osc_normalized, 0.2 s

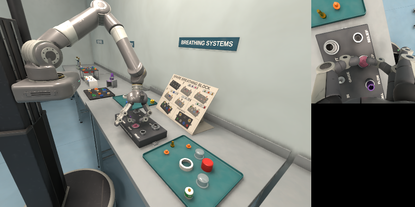R 460 -106 82, -7 -38 -92, -100 -3 9, 16, tips 0 -21 157, 30 110 169, 0 18 160, -30 108 170. Base. Camera 355 -786 487, 26 88 -39, 96 -27 4

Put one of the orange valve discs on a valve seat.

[0.137, -0.241, 0.028, 0.134, 0.003, 0.064, 0.76, 0.000, 0.000, 0.000, 0.000, 0.006, 0.000, 0.000, 0.000, 0.000, 0.000, 0.027, -0.024, 0.000, 0.000, 0.000]
